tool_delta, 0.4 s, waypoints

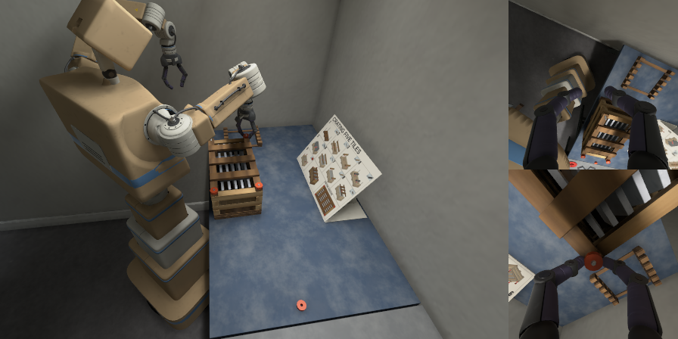R -26 650 960, 0 100 1, -86 -1 52, 22, tips 0 -19 145, 0 20 146. L -369 471 1111, 0 100 0, 84 0 54, 34, tips 0 26 146, 0 -25 146. Base. Camera 821, 1 68 74, 100 -2 0

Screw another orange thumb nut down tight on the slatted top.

R500500499500500506484t500526487i500462479 L500500500t500500500i500501500 B500500500
